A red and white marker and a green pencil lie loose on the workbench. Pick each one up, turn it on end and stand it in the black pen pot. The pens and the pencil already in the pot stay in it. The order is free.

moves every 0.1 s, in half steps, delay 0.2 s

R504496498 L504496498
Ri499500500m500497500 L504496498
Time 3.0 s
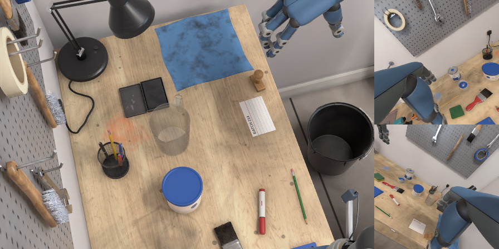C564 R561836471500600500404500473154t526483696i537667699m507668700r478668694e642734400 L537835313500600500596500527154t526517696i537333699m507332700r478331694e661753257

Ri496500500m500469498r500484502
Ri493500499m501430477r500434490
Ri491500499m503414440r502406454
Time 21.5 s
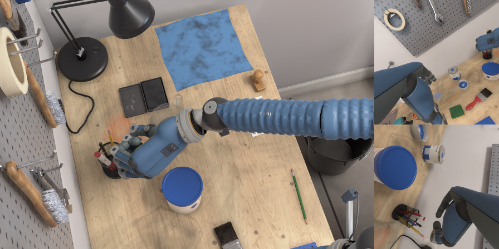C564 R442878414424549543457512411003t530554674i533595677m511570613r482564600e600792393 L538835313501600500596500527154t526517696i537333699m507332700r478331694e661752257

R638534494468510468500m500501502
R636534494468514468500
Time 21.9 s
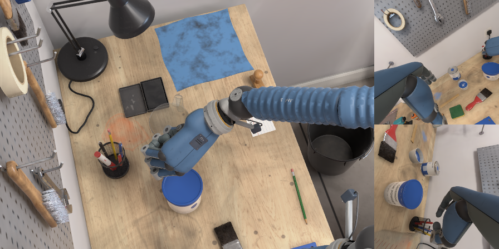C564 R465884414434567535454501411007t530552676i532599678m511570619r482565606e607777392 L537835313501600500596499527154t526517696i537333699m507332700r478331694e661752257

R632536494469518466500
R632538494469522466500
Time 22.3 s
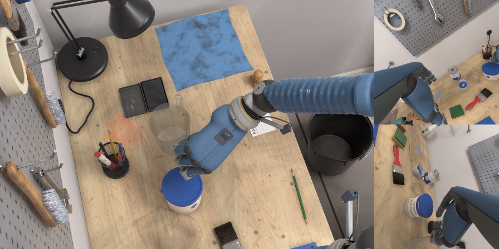C564 R487890414450582528445495416007t530551676i532599678m511570620r482565606e612766394 L537835313500600500596500527154t526517696i537333699m507332700r478331694e661752257

R622538495472528470500e510474525
R618538497472530470500e506476530
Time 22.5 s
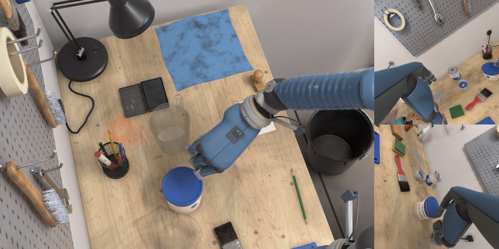C564 R498894414458588524439492421007t530551676i532599678m511570620r482565606e615762395 L537835313500600500596500527154t526517696i537333699m507332700r478331694e661753257

R616540496472532472500
R612540498472532472500
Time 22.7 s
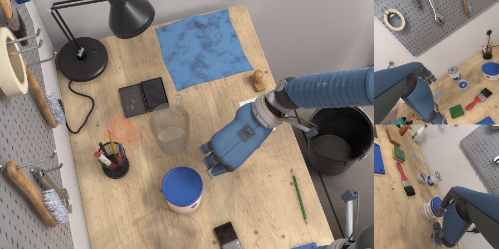C564 R508897414467592520432491427007t530551676i532599678m511570620r482565606e617759396 L537835313500600500596500527154t526517696i537333699m507332700r478331694e661753257

R608542498472534474500
R604542498474534476500
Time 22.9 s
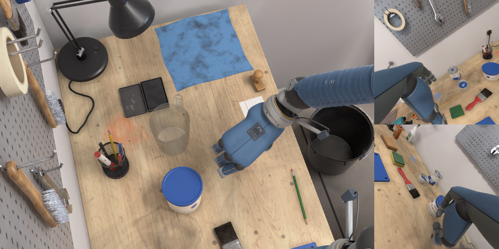C564 R518901414475596515425490435007t530551676i532599678m511570620r482565606e618756398 L537835313500600500596500527154t526517696i537333699m507332700r478331694e661753257

R604542498474534476500
R602544499474534478500e488502529
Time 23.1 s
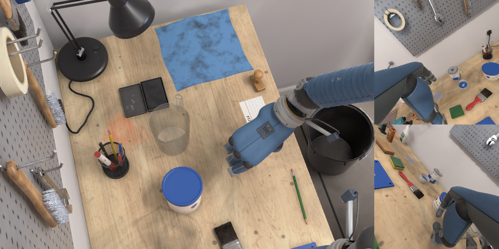C564 R527905413483598509418491444007t530551676i532599678m511570620r482565606e619754400 L537835313500600500596500527154t526517696i537333699m507332700r478331694e661753257

R598544501474534480500e484508529
R594546501474536480500e478514528
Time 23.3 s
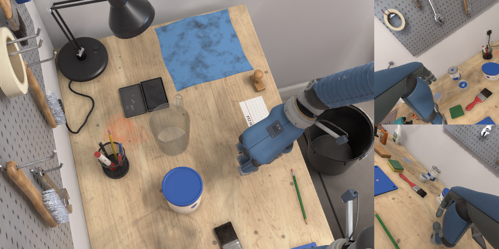C564 R536909413490599503412492453007t530552676i532599678m511570620r482565606e619753402 L537835313500600500596500527154t526517696i537333699m507332700r478331694e661753257

R590548501475536482500
R582550500477532484500
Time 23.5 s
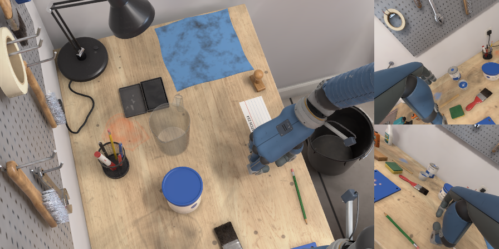C564 R544913413495600496407494463007t530552676i532599678m511570620r482565606e618753403 L537835313500600500596500527154t526517696i537333699m507332700r478331694e661753257

R572552501479528486500
R552544500485520489500
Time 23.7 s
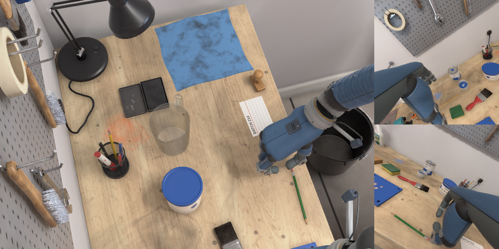C564 R552917413499599489404496474007t530552676i532599678m511570620r482565606e617754405 L537835313500600500596500527154t526517696i537333699m507332700r478331694e661753257

R534532500489512493500
R518518499
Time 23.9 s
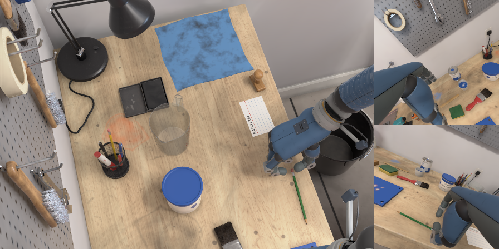C564 R558921413501598482402498482007t530552676i532599678m511570620r482565606e614756407 L537835313500600500596500527154t526517696i537333699m507332700r478331694e661753257

R510508497
hold
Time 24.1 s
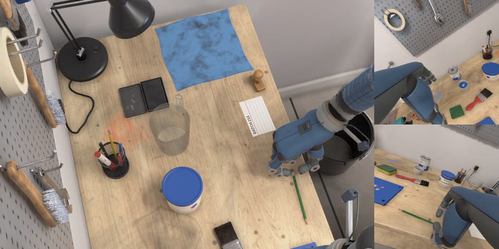C564 R560924413502598479401499486007t530552676i532599678m511570620r482565606e612759409 L537835313500600500596500527154t526517696i537333699m507332700r478331694e661753257

hold
R502496500
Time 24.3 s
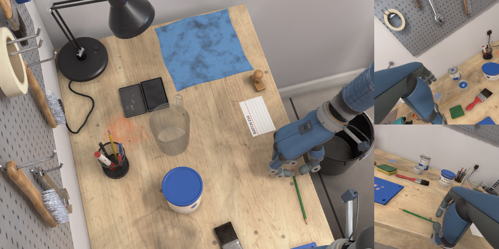C564 R561925413503598479401500486007t530552676i532599678m511570620r482565606e611760410 L537835313500600500596500527154t526517696i537333699m507332700r478331694e661753257

hold
R502496500
R502496500500502500500
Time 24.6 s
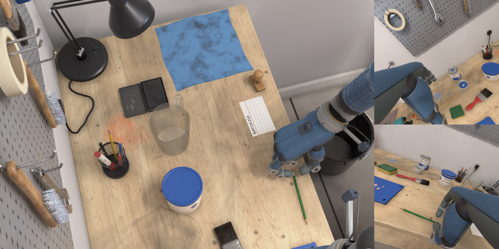C564 R561925413503598479401500486007t530552676i532599678m511570620r482565606e611760410 L537835313500600500596500527154t526517696i537333699m507332700r478331694e661753257

hold
R504496498
